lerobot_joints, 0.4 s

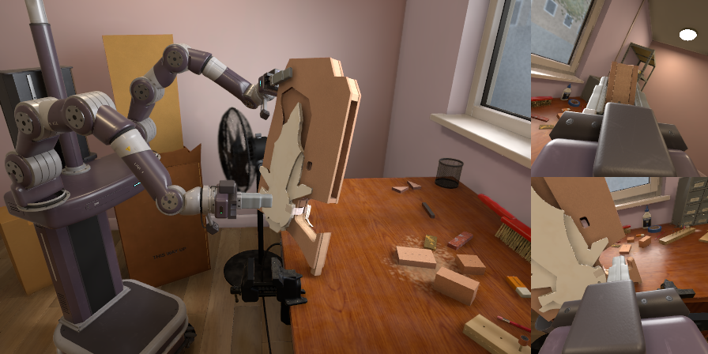R joints -6 32 37 73 -33 -53 19, 691 -30 193, 86 51 -7, 52 -86 1, 0. L joints 20 22 16 86 -44 -72 56, 649 251 452, 84 -39 38, -51 -81 28, 41. Torso joints 570. Camera 1008 -677 562, -41 82 -39, 90 44 -1
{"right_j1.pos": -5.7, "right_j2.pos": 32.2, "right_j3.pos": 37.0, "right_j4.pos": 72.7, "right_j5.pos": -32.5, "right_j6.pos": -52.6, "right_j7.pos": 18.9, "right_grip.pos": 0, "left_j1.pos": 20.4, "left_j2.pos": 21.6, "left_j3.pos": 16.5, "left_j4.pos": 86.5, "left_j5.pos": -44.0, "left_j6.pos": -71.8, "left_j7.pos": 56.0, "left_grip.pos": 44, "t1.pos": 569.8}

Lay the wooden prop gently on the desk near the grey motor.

{"right_j1.pos": -6.8, "right_j2.pos": 30.3, "right_j3.pos": 35.8, "right_j4.pos": 74.0, "right_j5.pos": -32.7, "right_j6.pos": -47.4, "right_j7.pos": 20.1, "right_grip.pos": 0, "left_j1.pos": 22.5, "left_j2.pos": 21.5, "left_j3.pos": 18.5, "left_j4.pos": 89.9, "left_j5.pos": -33.7, "left_j6.pos": -66.5, "left_j7.pos": 59.6, "left_grip.pos": 1, "t1.pos": 569.9}
